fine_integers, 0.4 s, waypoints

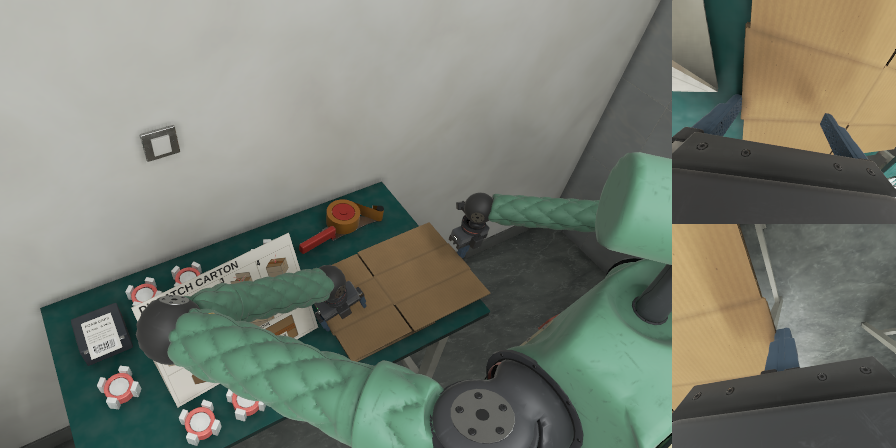R 604 -435 17, 1 4 -100, -12 -99 -5, 0. L 624 6 31, -3 -29 -96, -11 -95 30, 110. Base. Camera 5 567 1375, 51 -41 -75, -59 -81 5
60440,-43461,1654,-30914,1803,-84,0,62424,573,3070,28374,-1614,-213,11000,0,0,0

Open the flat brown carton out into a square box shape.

60565,-42383,4442,-30862,1772,-91,0,62327,-174,3308,27661,-1552,-236,11000,1,-8,-1
